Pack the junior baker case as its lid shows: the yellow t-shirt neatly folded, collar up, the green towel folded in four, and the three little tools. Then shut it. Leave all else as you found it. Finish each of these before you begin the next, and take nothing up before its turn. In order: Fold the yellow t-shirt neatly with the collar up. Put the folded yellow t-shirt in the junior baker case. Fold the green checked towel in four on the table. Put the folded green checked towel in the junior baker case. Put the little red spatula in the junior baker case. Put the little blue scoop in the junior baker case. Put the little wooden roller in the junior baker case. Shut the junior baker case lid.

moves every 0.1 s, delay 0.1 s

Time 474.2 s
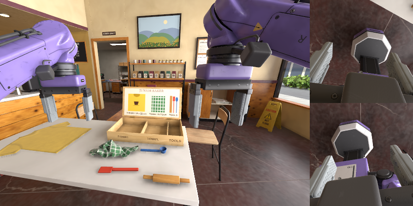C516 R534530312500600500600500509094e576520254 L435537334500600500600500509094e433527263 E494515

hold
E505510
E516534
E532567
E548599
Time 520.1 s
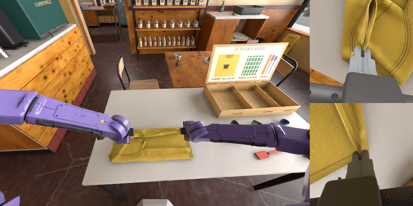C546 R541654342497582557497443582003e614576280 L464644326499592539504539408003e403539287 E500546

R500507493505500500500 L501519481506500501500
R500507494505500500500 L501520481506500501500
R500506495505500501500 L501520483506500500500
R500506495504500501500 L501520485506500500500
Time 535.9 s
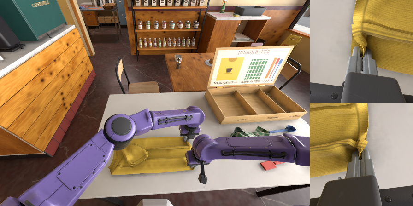C546 R545661297501600503600499504004e619574274 L544661331502600497400502495006e470581297 E500546

R516495501501500490500e498495503 L515495501499500490500
R522495501502501487500e499497502 L522495501500500487500
R527497501502501485500e498496503 L527496501500500485500
R530498501502500484500 L530498501500500484500
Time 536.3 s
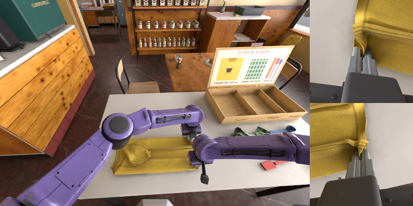C546 R552660297515599505599484504004e619573274 L551660331516599496401516495005e469582298 E500546

R529498502501500484500 L529498502500500484500
R524497502501500484500 L524498502501500484500
R518496502502501484500 L518496501501500485500e486509504
R509493501501500489500 L509493500500500489500
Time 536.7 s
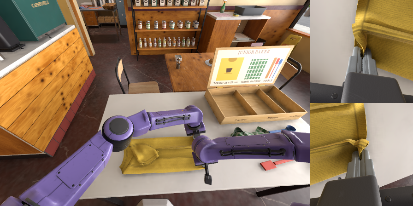C546 R561659297534594507594466503004e616570277 L559659331534594497406534496005e467585298 E500546

R503490500501500494500 L503490500
R499488499500500498500 L499488501
R498489498e499496500 L498489499500500499500
R498492500e499499500 L498492500
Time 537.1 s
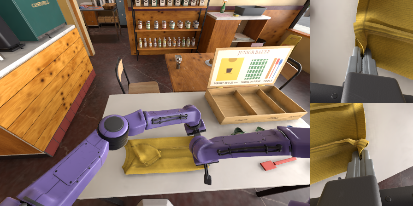C546 R562655297538592507592461503004e615567279 L560655331539592496408539495005e464585300 E500546

hold
hold
hold
hold
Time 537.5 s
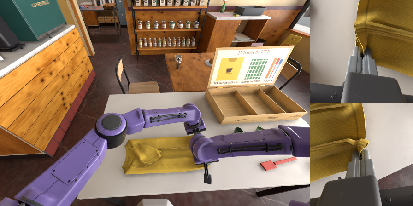C546 R562654297539592507592461503004e615567279 L560654331539592496408539495005e464584300 E500546

R496496499 L496495499
R492490499 L492490499
R487483499 L486483500500500501500
R483478499500500501500 L482479500
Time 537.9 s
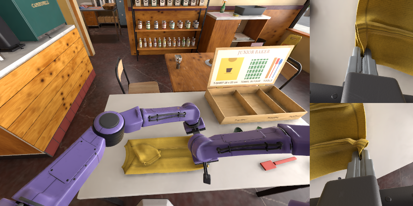C546 R559651297538592507592461503004e613565280 L557651331539592496408539495005e460581302 E500546

R479475499 L479475499500500502500
R476474499e485483512 L477474498
R475475499500500501500 L475475498
R474477499 L473477499499500501500
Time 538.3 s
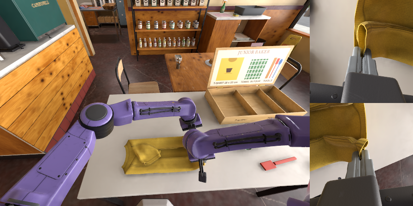C546 R551642297537593507593463503004e608559284 L550642331538593497407537495005e452574305 E500546

R473479499499500501500 L473478498499500502500
R472480498499500501500 L472479498e474487503
R470481498 L471480498
R469481498500500501500e474485512 L469481498
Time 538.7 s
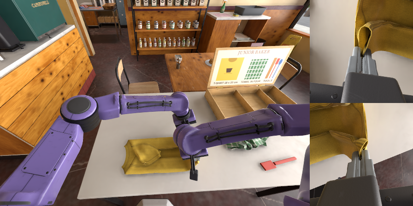C546 R541634297536593507593464503004e599552289 L540634330536593496407536495005e441568306 E500546

R468481498500500501500e472486511 L467482498500500501500
R467482497e472488511 L467482498
R466484497500500501500 L467484497
R466486497 L466485497
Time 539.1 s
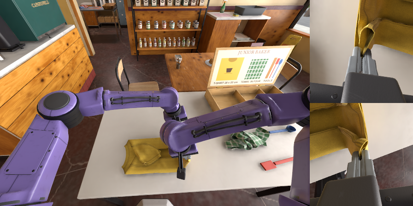C546 R530628296535593507594465503004e589547293 L528628330536593497407536495005e430564305 E500546

R466488498 L465488497
R466491497e468492508 L465490498499501501500
R466495497e468498509 L466495497
R467499497 L467499498
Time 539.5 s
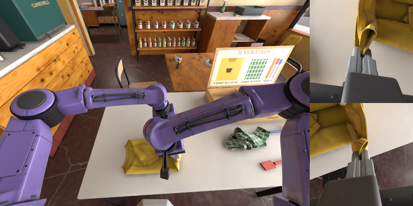C546 R517624295535594507594465503004e577544296 L516624329535593496407535495005e418561303 E500546

R467503498 L467503498e470504491
R467506498 L466507498e470507490
R466510497 L466511497500500500500e470508489
R466513497 L466514497e471508488
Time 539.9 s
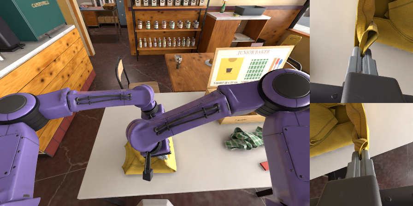C546 R505626294535593506594465503004e564545298 L504626328535593496406535495005e407563299 E500546

R466516497 L467516497e472509487
R467518497500500500500 L467518497e472512486
R469519498 L469519497e474513486
R470520498 L470519498500500499500e477511486
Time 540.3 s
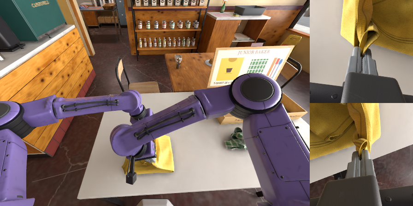C546 R493632293536593506593464503004e551549300 L492632327536593496407535495005e397567294 E500546

R472521498501500500500 L472520498e479510486
R473521498501500499500 L473521498e479510485
R475522499 L475522498
R476523499500500499500 L476524499500500499500
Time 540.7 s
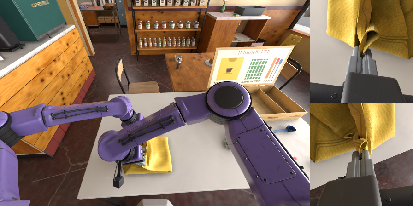C546 R483639293537593507593463503004e539555300 L482640327537593496407536495005e390570289 E500546

R477526499 L477525499
R479528499500500499500e473523495 L478527499
R480528499e476524495 L479528499500500499500
R483526499501499499500e481528496 L482527499
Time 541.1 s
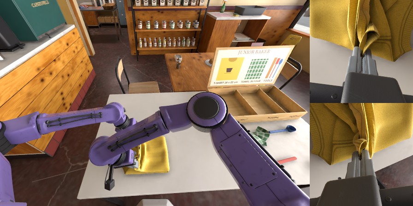C546 R475649293538592506592461503004e530563298 L474649326538593496407538495005e385575285 E500546

R486522499e486528497 L486522499500499499500
R490518499e491524498 L490517499
R495511500500500500500e496514499 L494510499500500499500
Re499508500
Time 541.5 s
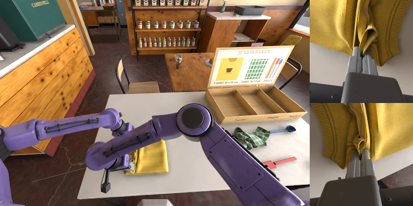C546 R471656292539592507592461503004e526571297 L470656326539592496408539495005e383578283 E500546

hold
hold
hold
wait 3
R500500500500500500520 L501500500500500500519
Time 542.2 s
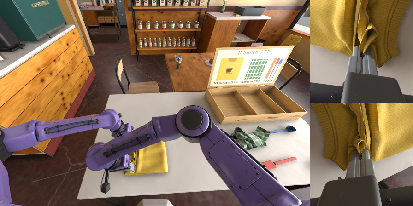C546 R471656292539592507592461503004e526572297 L469656326539592496408539495005e383578283 E500546

hold
hold
L500500500
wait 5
L500500500
hold
hold
hold
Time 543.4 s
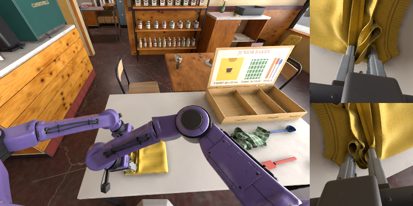C546 R471656292539592507592461503024e526572297 L469656326539592496408539495024e383578283 E500546

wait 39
R496500500500500502500 L496500500500500503500
R491500499500500505500 L491501500500500506500
R484500499499500510500 L484500499500500510500
R479500499499500513500 L479500499500500512500e500493500
R479499499499500514500 L479499499499500513500e502494501
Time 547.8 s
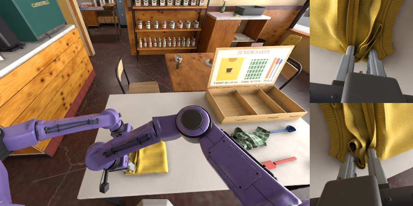C546 R467657292532595506595468503024e527573298 L466657326532595496405532495024e383576283 E500546

R484498499500499513500 L484498499499500513500
R491493499500500511500 L491493500499501512500
R497488499500500509500 L497488500500501510500
R501482500499500507500e518494507 L502482500500500507500
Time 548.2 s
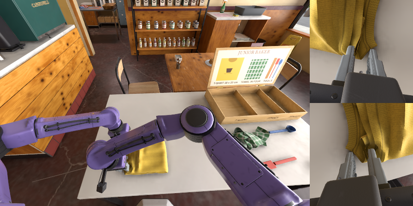C546 R462655292517598506598483504024e532573300 L460655326517598496402517495024e385573285 E500546

R503479500499500506500e519494507 L503479499499500506500
R503481500500500505500 L503480500499500505500
R503484500500500504500 L503483500
R502490500 L502490500500500502500
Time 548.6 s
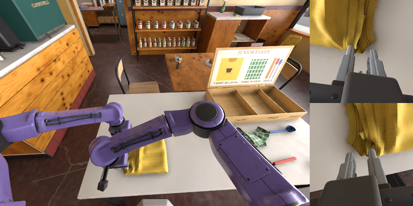C546 R463649292510599506599490504024e538571302 L461649326510599495401510495024e387568287 E500546

hold
L500499500
hold
hold
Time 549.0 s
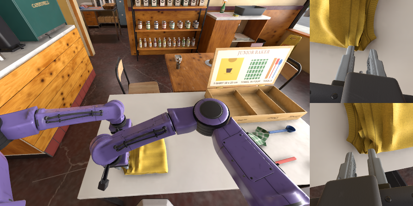C546 R463647292508599506600491504024e538570302 L461647326509599495400509495024e388568287 E500546

R508499500500500501511 L508498500500500501510
R516497501 L516497501500500502500
R527495502500500503500e530496507 L527495502500500503500e523497518
R535495502500500504500e541498508 L535495502500500504500
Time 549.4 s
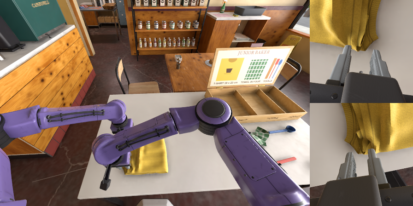C546 R467646292507600506600492504024e544569303 L465646326507600495400507495034e392566291 E500546

R541496502500500505500e550499507 L542496502500500504500
R544498502499500504500e552498504 L546497502500501505500
R546500502499500503500e551497500 L547499502
R547501502499500502500e551498497 L547501502500500503500
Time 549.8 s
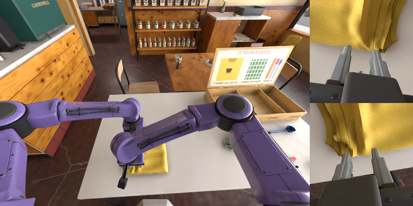C546 R481645293501600506600499504035e562568305 L479645327502600495400502496034e407565299 E500546

R547504502e549501494 L547505502
R547507502500500500500e548504492 L547508502
R545511502e545507490 L545511502
R542513502e541508488 L541511502
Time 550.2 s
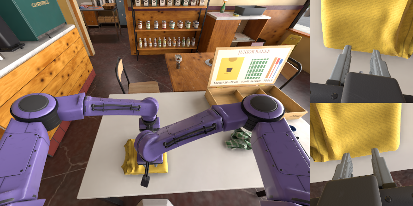C546 R498646293499600505600501504035e580568302 L496646327499600495400499496034e423566304 E500546

R534513501 L534512501
R526510501 L526509501
R514505501 L515505501
L506503501500500499500
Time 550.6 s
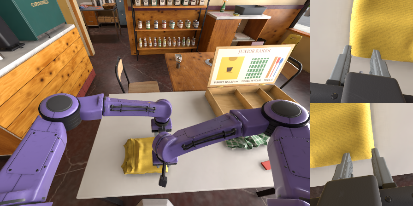C546 R509649294499600505600500504035e590569298 L508649328500600495400499496034e433568306 E500546

hold
R500500500
hold
R501500500500500500496 L500500499500500500497
